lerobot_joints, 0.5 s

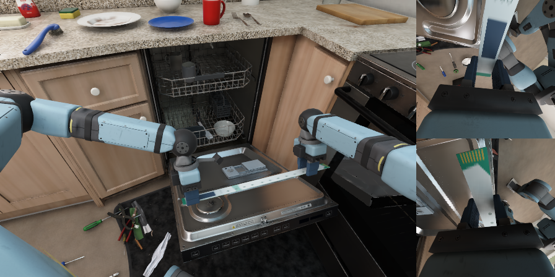R joints 76 -6 -105 33 92 -94 84, 703 -37 636, -29 -26 -92, -63 -67 39, 31. L joints 62 58 -90 117 88 -70 12, 410 249 650, -28 -27 -92, -64 -67 39, 31. Torso joints 116. Camera 140 41 1192, 64 36 -67, 49 -87 0
{"right_j1.pos": 75.8, "right_j2.pos": -6.1, "right_j3.pos": -104.5, "right_j4.pos": 32.8, "right_j5.pos": 92.4, "right_j6.pos": -94.3, "right_j7.pos": 84.2, "right_grip.pos": 33, "left_j1.pos": 61.5, "left_j2.pos": 57.6, "left_j3.pos": -90.1, "left_j4.pos": 116.8, "left_j5.pos": 88.0, "left_j6.pos": -70.5, "left_j7.pos": 11.8, "left_grip.pos": 33, "t1.pos": 115.5}

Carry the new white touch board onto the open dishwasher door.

{"right_j1.pos": 76.2, "right_j2.pos": -5.7, "right_j3.pos": -104.4, "right_j4.pos": 33.7, "right_j5.pos": 92.2, "right_j6.pos": -94.4, "right_j7.pos": 85.1, "right_grip.pos": 23, "left_j1.pos": 61.9, "left_j2.pos": 57.7, "left_j3.pos": -90.1, "left_j4.pos": 116.9, "left_j5.pos": 88.5, "left_j6.pos": -71.1, "left_j7.pos": 11.1, "left_grip.pos": 0, "t1.pos": 66.2}
